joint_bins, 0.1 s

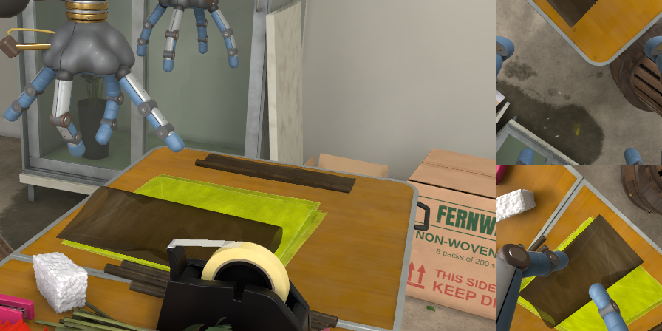R joints 70 50 -98 116 50 -101 -39, 554 -277 183, 1 0 -100, 11 99 0, 45, tips 0 -32 179, 146 0 158, 0 32 179, -146 0 158. L joints -68 38 95 125 -43 -114 41, 503 273 210, 0 0 -100, 0 -100 0, 195, tips 0 110 179, 110 0 179, 0 -110 179, -110 0 179. Torso joints 429. Camera 1036 -1176 525, -23 91 -35, 96 27 6

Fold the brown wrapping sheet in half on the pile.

128 129 127 129 128 128 129 58 128 128 128 128 128 128 128 128 128 128 128 128 128 128 128 128 128 128 128 255 128 128 128 128 128 128 128 128 128 128 128 128 128
